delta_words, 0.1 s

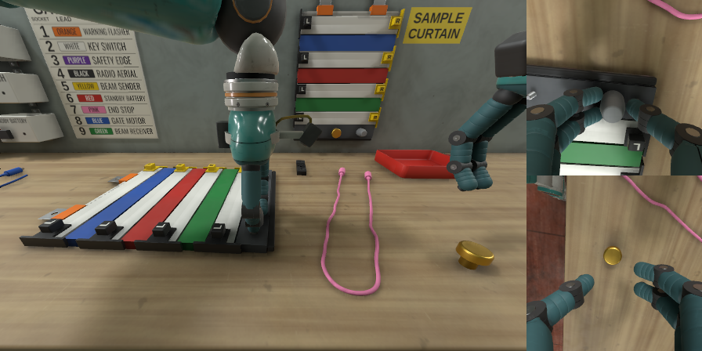R 255 91 172, 0 100 0, -21 0 98, 40, tips 0 -30 146, 12 28 147, -12 28 147. L -13 164 230, 0 100 0, -2 0 -100, 23, tips 0 21 145, 12 -20 146, -12 -19 146. Base. Head 0 24. Camera 1055, 0 41 91, 100 0 0

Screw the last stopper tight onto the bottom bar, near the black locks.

R right 0 open 1t500500500i500500500m500500500 L up 1 open 3t500502500i500498500m500498500 B500500500 E499500
